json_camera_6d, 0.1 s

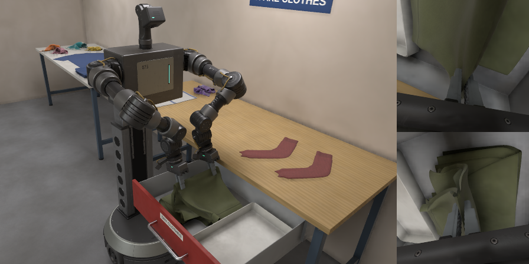R -77 247 1373, 20 94 28, -61 -11 78, 7. L 73 199 1481, 27 90 33, -61 -11 78, 7. Base. Camera 968, 4 -90 -44
{"right": {"position": [-0.077, 0.247, 1.373], "rotation": [-0.765, 0.330, -0.553, -0.612, -0.105, 0.784], "gripper": 0.007}, "left": {"position": [0.073, 0.199, 1.481], "rotation": [-0.743, 0.417, -0.524, -0.612, -0.105, 0.784], "gripper": 0.007}, "base": [0.000, 0.000, 0.000]}

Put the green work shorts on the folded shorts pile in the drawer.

{"right": {"position": [-0.085, 0.251, 1.384], "rotation": [-0.765, 0.338, -0.548, -0.608, -0.100, 0.787], "gripper": 0.006}, "left": {"position": [0.067, 0.204, 1.494], "rotation": [-0.739, 0.436, -0.513, -0.604, -0.093, 0.792], "gripper": 0.007}, "base": [0.000, 0.000, 0.000]}
